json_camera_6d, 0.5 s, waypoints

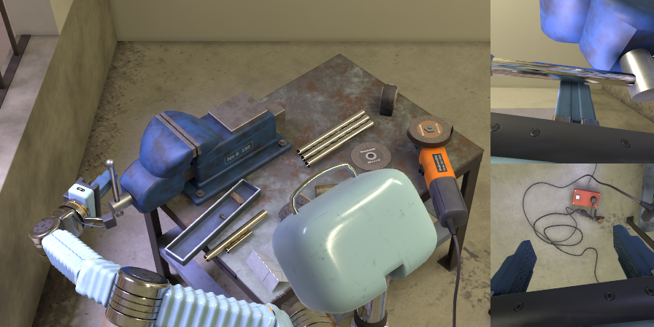R 534 91 1463, 6 70 71, -65 -52 56, 94. L -306 31 1843, 43 -56 71, -6 76 65, 0. Camera 1916, -6 -70 -72
{"right": {"position": [0.534, 0.091, 1.463], "rotation": [-0.758, 0.495, -0.425, -0.650, -0.517, 0.557], "gripper": 0.094}, "left": {"position": [-0.306, 0.031, 1.843], "rotation": [0.902, 0.321, -0.289, -0.064, 0.760, 0.646], "gripper": 0.000}}

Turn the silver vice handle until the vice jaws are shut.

{"right": {"position": [0.534, 0.091, 1.463], "rotation": [-0.758, 0.495, -0.425, -0.650, -0.517, 0.557], "gripper": 0.094}, "left": {"position": [-0.245, 0.125, 1.840], "rotation": [0.897, 0.328, -0.297, -0.069, 0.767, 0.638], "gripper": 0.000}}
